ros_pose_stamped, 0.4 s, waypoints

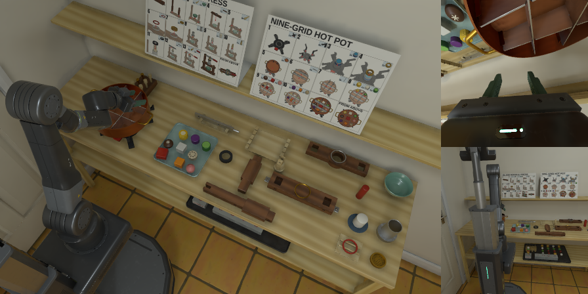R 591 81 233, 77 -14 -62, 27 96 11, 56. Base. Camera -96 -641 1336, 48 24 -85, 44 -90 0
pose: {position: {x: 0.5910, y: 0.0809, z: 0.2330}, orientation: {x: 0.144, y: 0.890, z: -0.010, w: 0.433}}
gripper: {position: 0.0564}
base: {forward: 0.0000, left: 0.0000, turn_left: 0.000}

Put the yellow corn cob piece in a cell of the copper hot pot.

pose: {position: {x: 0.6106, y: 0.0104, z: 0.2277}, orientation: {x: 0.372, y: 0.864, z: -0.027, w: 0.338}}
base: {forward: 0.0000, left: 0.0001, turn_left: 0.000}
